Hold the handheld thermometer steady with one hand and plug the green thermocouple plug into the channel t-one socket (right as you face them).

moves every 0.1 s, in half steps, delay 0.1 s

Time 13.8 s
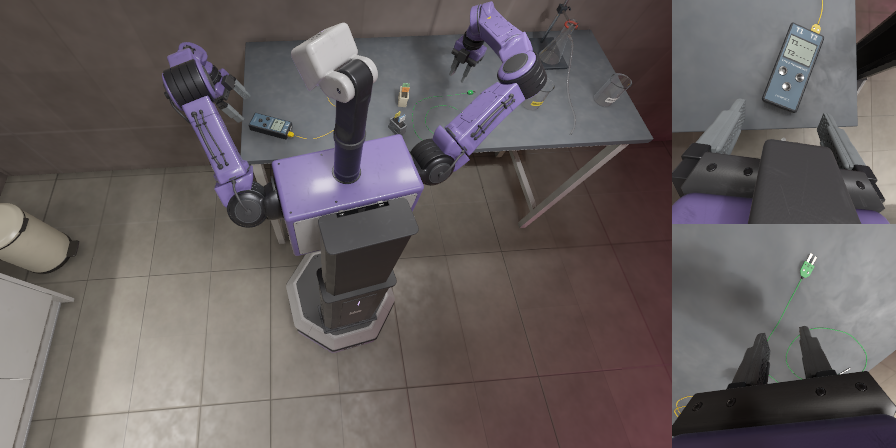C566 R615729500499600500568500427039e615654419 L424731461553584493487500401094e420645396

R573562519501576498497 L520524500499522493500
R551554513501560498500 L513518501500516496500
R533540509501542498500 L509512500500512496500
R518524504501524498500
L503502499
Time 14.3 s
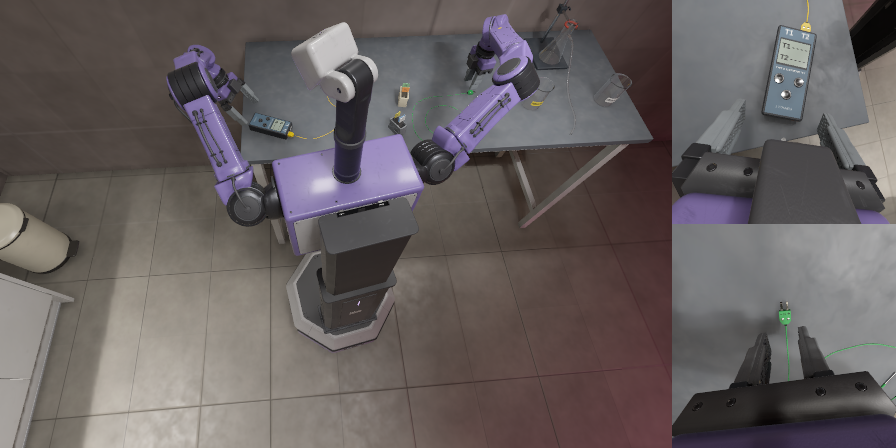C566 R629740504500600500525500403036e616662424 L428736462555582484472500404094e419650401

hold
hold
hold
R498506499500502500500 L505506498e512498503
R499514497 L511514496e514498504
R500528496500504500500 L521526492
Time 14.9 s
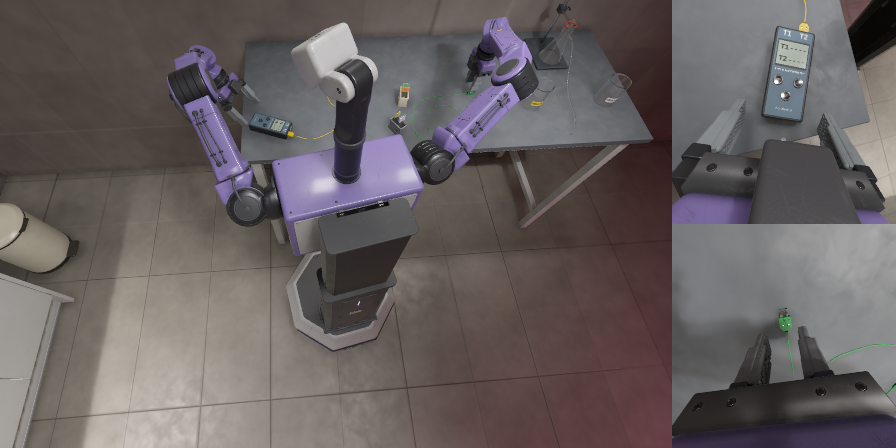C566 R630742504500600500520500402036e616663425 L429737462555582483470500404094e419651401

R500536496500504500500 L527536490
R500538496 L532542488
R499532497 L529542489
R501524498500502500500 L524536491
R500516500 L519528493
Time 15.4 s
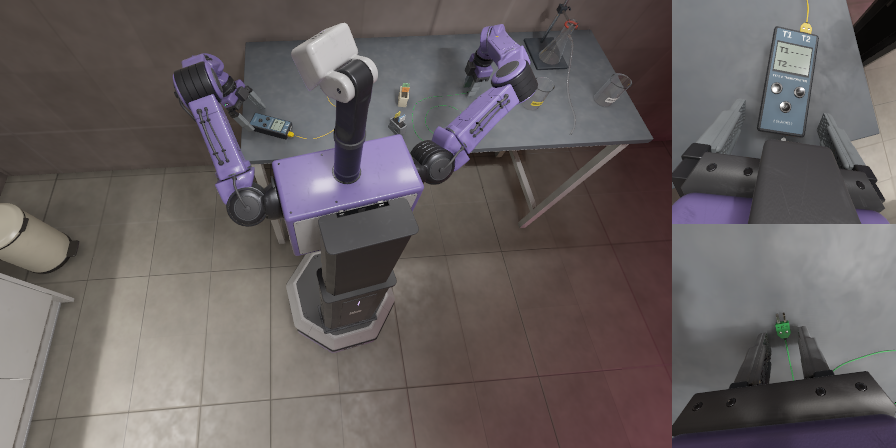C566 R630748503500600500518500402036e617665425 L434743460555582483470500405094e422651403

R500508500
hold
hold
hold
L500500500
hold
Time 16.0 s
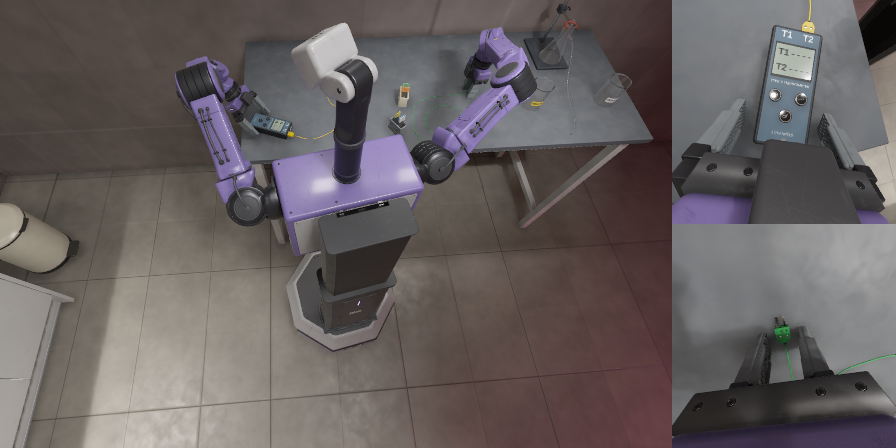C566 R630750503500600500517500401036e617666425 L436747460555582483470500404094e422652404

hold
R501500498
hold
hold
hold
R500500500500500500464 L500500500500500500460
L500500500500500500460
L500500500500500500460
L500500500500500500490
L500500500500500500490
L500500500500500500490
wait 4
R498494499
R493486497500496500500
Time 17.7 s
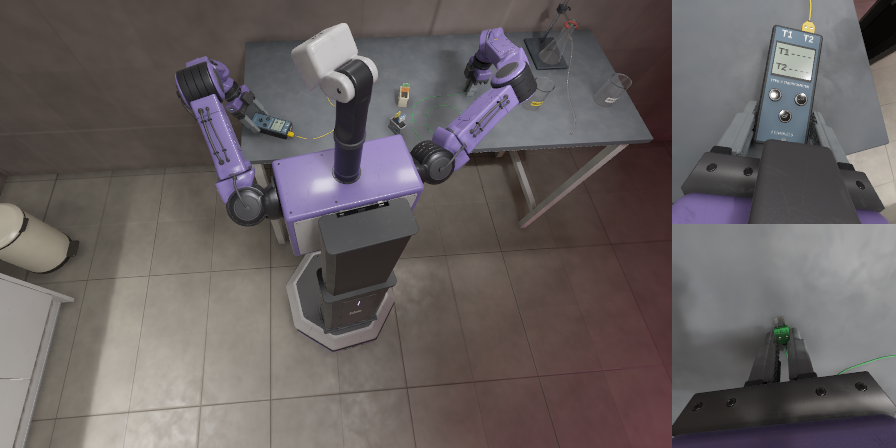C566 R631750503500600500517500401015e618666425 L436747460555582483470500404067e422652404

R479468493500484500500e497476488
R460450486500468500500e495462478
R433430478500444500500e494448466
R411418469499424502500e493442457
R393412463499410502500
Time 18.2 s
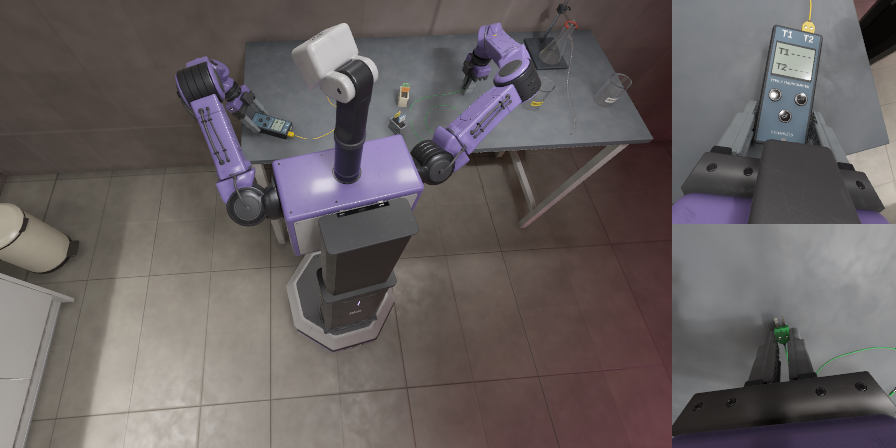C566 R626744501500600500531500405015e617661422 L436747460555582483470500405067e422652404

R384414461499404502500
R376422458498400499500
R371432455498400499500
R365440454498398499500e464442474
R363448454497398501500e420412478
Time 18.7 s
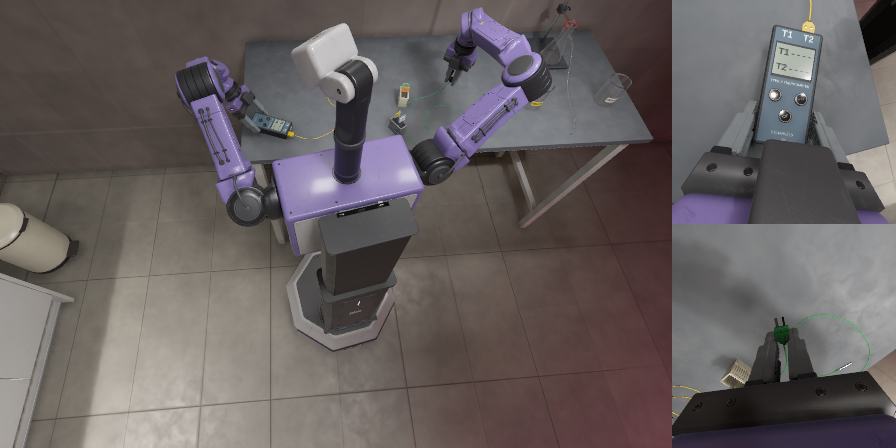C566 R603728494501600501582500442015e615651414 L436747460555582483470500404067e422652404

R358460454499398502500e387396482
R356472453499400502500e375402484
R353486451499400502500e397430485
R353494451499400502500e429458491
R353500451499400502500e456480499
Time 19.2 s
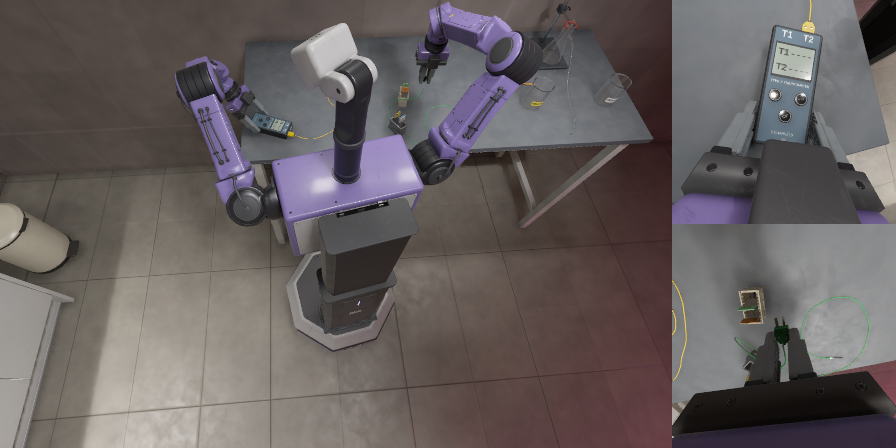C566 R576720485501600500600499507015e597634410 L436747460555582483470500404067e422652404

R353502451499400502500e470492508
R349510449499404502500e471498520
R346518448499410502500e463500531
R341534448499420502500e449502543
R338546446499430502500e434506551
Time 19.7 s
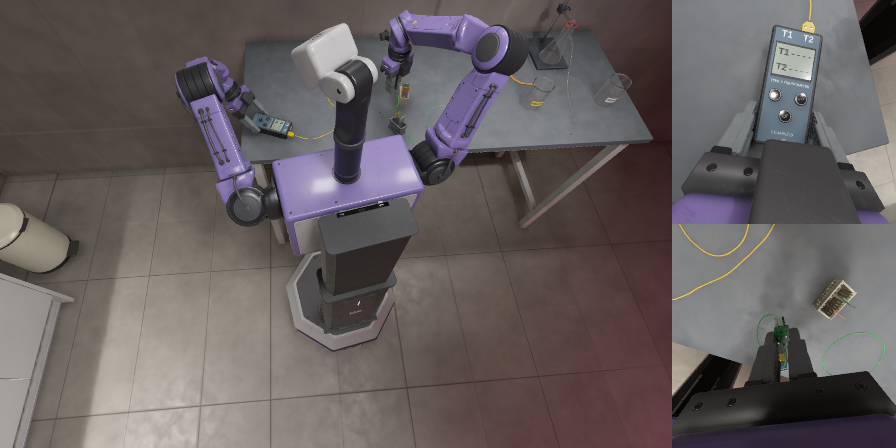C566 R547721475501600500574499567015e589631411 L436747460555582483470500404067e422652404

R334558444499438502500e418512557
R330562443499444502500e404516559
R328562442498454504500e392520556
R327560441498462504500e382524549
R326556438500476504500e375530536
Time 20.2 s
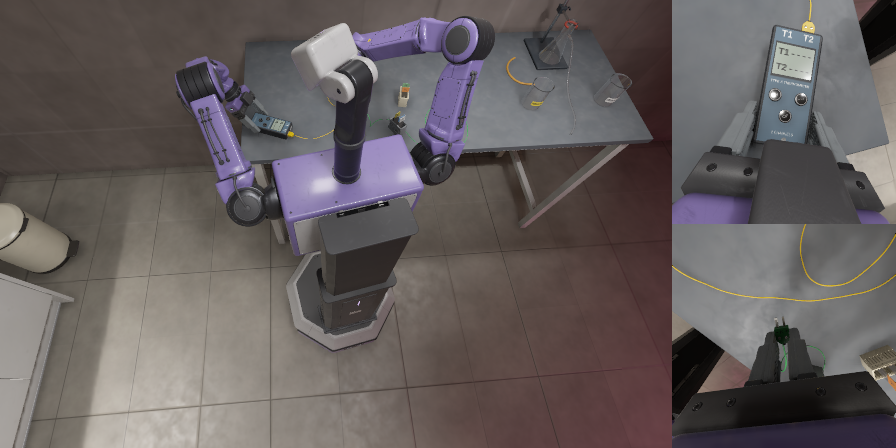C566 R515731464502600500540499592015e572632421 L436747460555582483470500404067e422652404

R328550437500486504500e369534525
R342548442e376538515
R360548450
R394548468
R424544482
